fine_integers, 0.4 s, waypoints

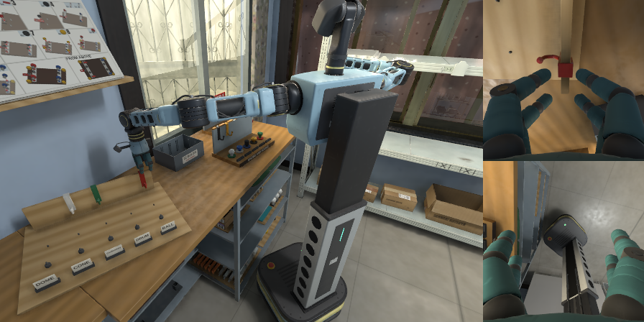R 347 -300 271, 0 0 -100, -68 -73 0, 112, tips 19 -66 131, 19 66 131, -19 66 131, -19 -66 131. L 350 688 128, 0 -1 -100, 99 16 -1, 29, tips 19 22 131, 19 -23 131, -19 -23 131, -19 23 131. Base. Camera -597 695 676, 77 -38 -52, -44 -90 0
34725,-29967,27110,-29207,11561,23,11170,1857,-6588,13115,1857,6577,13118,-1857,6574,13119,-1857,-6577,13118,35020,68776,12816,20365,23905,-140,2883,1891,2229,13107,1857,-2274,13130,-1857,-2283,13098,-1857,2289,13098,0,0,0

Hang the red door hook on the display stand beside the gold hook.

34727,-29967,27107,-29210,11563,43,11170,1857,-6583,13117,1857,6567,13123,-1857,6567,13123,-1857,-6567,13123,35178,68773,10585,20387,23915,-79,2897,1811,2148,13106,1857,-2279,13124,-1857,-2351,13098,-1857,2280,13103,11,4,0
